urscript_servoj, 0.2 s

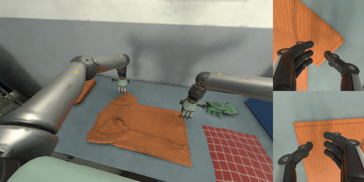R joints 100 34 -120 90 -66 10 -36, 566 -234 92, -3 1 -100, -100 -1 3, 24, tips 0 -22 145, 23 20 146, 0 20 147, -23 20 146. L joints 94 14 -127 43 -68 30 -55, 691 242 96, -3 -1 -100, 100 1 -3, 24, tips 0 22 145, 23 -19 146, 0 -20 147, -23 -20 146. Torso joints 763. Base. Head 12 45. Camera 138 15 692, 69 15 -71, 21 -98 0
servoj([1.7479, 0.5989, -2.0986, 1.5641, -1.1507, 0.1694, -0.6221]) # right
rq_move(207) # right
set_thumb([0.000, -0.022, 0.145]) # right
set_index([0.023, 0.020, 0.146]) # right
set_middle([0.000, 0.020, 0.147]) # right
set_ring([-0.023, 0.020, 0.146]) # right
servoj([1.6447, 0.2364, -2.2168, 0.7569, -1.1784, 0.5172, -0.9643]) # left
rq_move(206) # left
set_thumb([0.000, 0.022, 0.145]) # left
set_index([0.023, -0.019, 0.146]) # left
set_middle([0.000, -0.020, 0.147]) # left
set_ring([-0.023, -0.020, 0.146]) # left
set_torso([0.763])
set_base([0.000, 0.000, 0.0000])
set_head([0.2089, 0.7837])

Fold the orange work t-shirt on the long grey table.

servoj([1.7502, 0.6037, -2.0977, 1.5728, -1.1509, 0.1659, -0.6191]) # right
rq_move(208) # right
set_index([0.023, 0.020, 0.147]) # right
set_middle([0.000, 0.019, 0.147]) # right
set_ring([-0.023, 0.019, 0.146]) # right
servoj([1.6492, 0.2450, -2.2094, 0.7741, -1.1796, 0.5063, -0.9587]) # left
rq_move(207) # left
set_thumb([0.000, 0.022, 0.146]) # left
set_index([0.023, -0.020, 0.146]) # left
set_ring([-0.023, -0.020, 0.147]) # left
set_base([0.031, 0.000, 0.0017])
